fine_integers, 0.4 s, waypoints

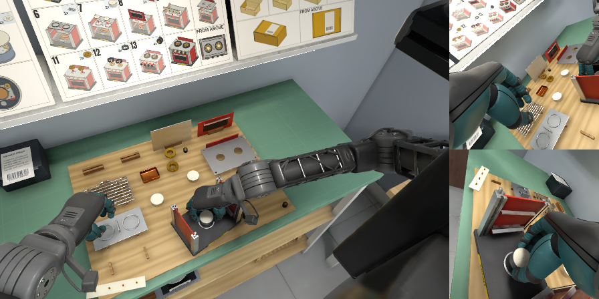R 393 23 54, 1 2 -100, 64 77 2, 32, tips 15 21 125, 24 68 126, 6 68 125, -10 40 61. L 434 251 210, 20 -17 -96, -74 62 -26, 15, tips 15 -32 124, 24 -62 125, 7 -62 125, -10 -40 66. Base. Camera 113 222 798, 48 -39 -79, -55 -83 9
39314,2276,5356,10677,29486,288,3220,1514,2058,12471,2427,6756,12584,610,6800,12504,-992,4033,6140,43434,25093,21030,-12656,27327,-3673,1539,1455,-3157,12437,2375,-6169,12530,656,-6222,12550,-982,-4035,6563,0,0,0

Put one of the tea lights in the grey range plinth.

39111,2367,4956,10730,29462,306,1740,1578,2680,12394,2372,6462,12510,607,6674,12477,-993,4035,6131,43482,25079,21046,-12652,27320,-3670,1557,1454,-3138,12440,2382,-6090,12552,653,-6228,12547,-980,-4035,6572,5,6,0
